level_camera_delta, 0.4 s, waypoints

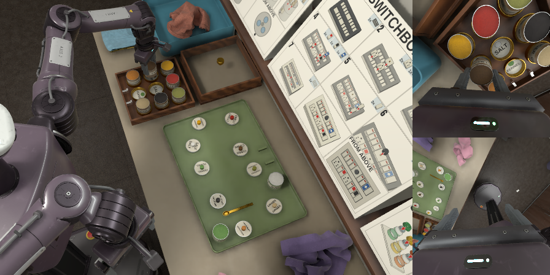R -145 836 202, 0 100 0, -58 0 -81, 110. L -208 1251 1016, 0 100 -1, -41 0 -91, 51. Base. Camera 1327, 1 87 49, 100 -1 0

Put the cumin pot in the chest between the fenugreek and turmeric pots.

R500500500 L499501501501501500490 B500499500
